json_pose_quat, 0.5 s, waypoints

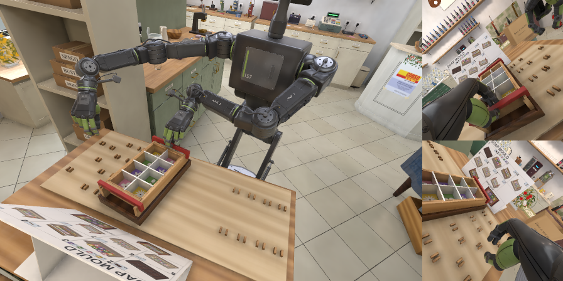R 638 -402 141, 0 0 -100, 78 63 0, 22, tips 15 28 124, 24 65 126, 7 65 126, -10 40 66, -21 39 59. L 487 -160 108, 29 2 -96, -95 -14 -29, 8, tips 15 -34 124, 24 -57 125, 6 -57 125, -10 -43 56, -22 -42 51. Base. Camera 936 269 647, -67 -37 -64, -55 83 10
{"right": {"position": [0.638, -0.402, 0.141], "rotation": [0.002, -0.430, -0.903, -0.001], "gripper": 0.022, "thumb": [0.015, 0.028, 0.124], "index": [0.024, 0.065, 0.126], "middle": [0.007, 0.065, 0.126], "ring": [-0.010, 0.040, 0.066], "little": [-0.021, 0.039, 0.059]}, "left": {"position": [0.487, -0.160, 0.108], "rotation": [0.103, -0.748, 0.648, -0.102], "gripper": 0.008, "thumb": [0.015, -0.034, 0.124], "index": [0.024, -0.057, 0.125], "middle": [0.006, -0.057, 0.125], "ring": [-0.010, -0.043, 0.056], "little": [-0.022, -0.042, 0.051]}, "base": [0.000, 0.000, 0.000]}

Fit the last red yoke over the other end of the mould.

{"right": {"middle": [0.007, 0.066, 0.126]}, "left": {"position": [0.488, -0.160, 0.104], "rotation": [0.061, -0.751, 0.655, -0.062], "gripper": 0.000, "thumb": [0.016, -0.042, 0.121], "index": [0.023, -0.052, 0.123], "middle": [0.006, -0.054, 0.123], "ring": [-0.010, -0.044, 0.055]}}
